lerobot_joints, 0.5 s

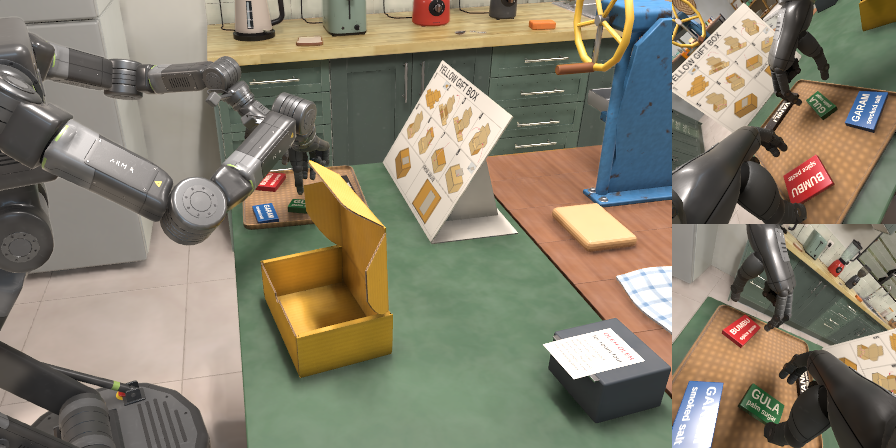R joints 51 22 -41 80 58 -73 -18, 560 -87 77, -1 0 -100, 60 80 0, 61, tips 14 9 125, 24 85 125, 6 85 125, -10 40 66, -21 39 59. L joints 59 32 -63 93 55 -63 14, 533 82 77, 0 0 -100, -78 63 0, 74, tips 15 -2 125, 24 -91 125, 6 -91 125, -10 -41 66, -22 -40 59. Torso joints 345. Base. Camera 101 -1296 688, 35 80 -49, 91 -42 -3
{"right_j1.pos": 51.0, "right_j2.pos": 22.0, "right_j3.pos": -41.3, "right_j4.pos": 80.2, "right_j5.pos": 58.2, "right_j6.pos": -73.3, "right_j7.pos": -18.3, "right_grip.pos": 64, "right_thumb_x.pos": 14.5, "right_thumb_y.pos": 8.6, "right_thumb_z.pos": 124.7, "right_index_x.pos": 23.9, "right_index_y.pos": 84.5, "right_index_z.pos": 125.4, "right_middle_x.pos": 5.7, "right_middle_y.pos": 84.9, "right_middle_z.pos": 125.4, "right_ring_x.pos": -9.8, "right_ring_y.pos": 40.1, "right_ring_z.pos": 66.1, "right_little_x.pos": -21.1, "right_little_y.pos": 39.4, "right_little_z.pos": 59.4, "left_j1.pos": 58.7, "left_j2.pos": 32.5, "left_j3.pos": -62.7, "left_j4.pos": 93.0, "left_j5.pos": 55.0, "left_j6.pos": -63.4, "left_j7.pos": 14.3, "left_grip.pos": 77, "left_thumb_x.pos": 15.1, "left_thumb_y.pos": -2.5, "left_thumb_z.pos": 124.5, "left_index_x.pos": 23.6, "left_index_y.pos": -91.3, "left_index_z.pos": 125.1, "left_middle_x.pos": 5.9, "left_middle_y.pos": -91.3, "left_middle_z.pos": 125.2, "left_ring_x.pos": -9.6, "left_ring_y.pos": -40.6, "left_ring_z.pos": 65.9, "left_little_x.pos": -21.7, "left_little_y.pos": -39.6, "left_little_z.pos": 59.2, "t1.pos": 345.3, "forward.pos": 0.0, "left.pos": 0.0, "turn_left.pos": 0.0}

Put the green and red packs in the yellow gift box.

{"right_j1.pos": 46.9, "right_j2.pos": 21.3, "right_j3.pos": -42.3, "right_j4.pos": 75.8, "right_j5.pos": 58.3, "right_j6.pos": -67.1, "right_j7.pos": -25.0, "right_grip.pos": 64, "right_thumb_x.pos": 14.6, "right_thumb_y.pos": 8.3, "right_thumb_z.pos": 124.7, "right_index_x.pos": 23.8, "right_index_y.pos": 84.5, "right_index_z.pos": 126.0, "right_middle_x.pos": 5.4, "right_middle_y.pos": 85.4, "right_middle_z.pos": 125.1, "right_ring_x.pos": -9.8, "right_ring_y.pos": 40.5, "right_ring_z.pos": 65.9, "right_little_x.pos": -20.8, "right_little_y.pos": 39.0, "right_little_z.pos": 58.9, "left_j1.pos": 53.7, "left_j2.pos": 31.3, "left_j3.pos": -64.1, "left_j4.pos": 89.1, "left_j5.pos": 51.1, "left_j6.pos": -57.3, "left_j7.pos": 13.2, "left_grip.pos": 77, "left_thumb_x.pos": 15.2, "left_thumb_y.pos": -2.2, "left_thumb_z.pos": 124.5, "left_index_x.pos": 23.6, "left_index_y.pos": -91.5, "left_index_z.pos": 125.0, "left_middle_x.pos": 5.9, "left_middle_y.pos": -91.5, "left_middle_z.pos": 125.2, "left_ring_x.pos": -9.6, "left_ring_y.pos": -40.6, "left_ring_z.pos": 66.0, "left_little_x.pos": -21.6, "left_little_y.pos": -39.6, "left_little_z.pos": 59.3, "t1.pos": 345.3, "forward.pos": 0.0, "left.pos": 0.0, "turn_left.pos": 0.0}
